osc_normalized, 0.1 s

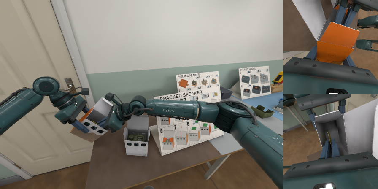R 398 211 184, -3 84 -55, 100 7 4, 8. L 403 261 186, 5 -40 -92, -99 -11 -1, 65. Base. Camera 119 6 516, 86 5 -51, 6 -100 0

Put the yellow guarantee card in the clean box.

[0.000, 0.006, -0.009, 0.042, 0.002, -0.001, 0.84, 0.000, 0.000, 0.000, 0.000, 0.000, 0.000, -0.13, 0.000, 0.000, 0.000]
